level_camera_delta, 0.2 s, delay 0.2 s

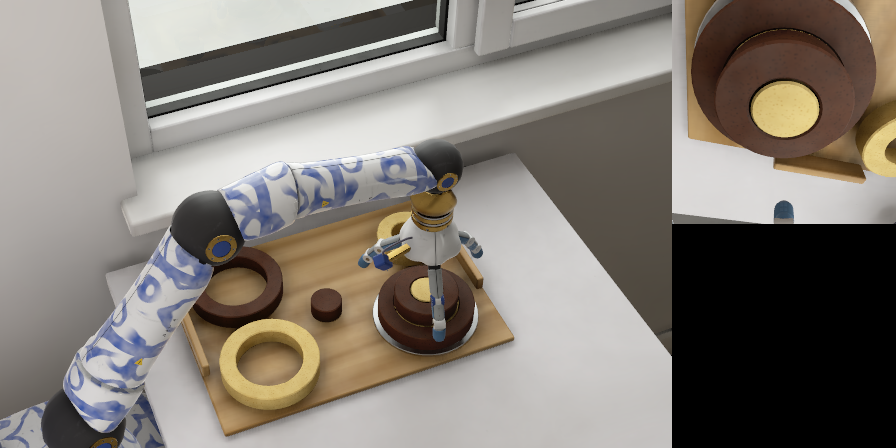R 129 1298 1112, 0 100 1, -12 -1 99, 142, tips 0 -102 133, 89 51 134, -87 50 135. Base. Camera 1379, -1 72 69, 100 1 0

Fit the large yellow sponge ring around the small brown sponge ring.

R435484471t500511508i489494508m510495507 B500500500
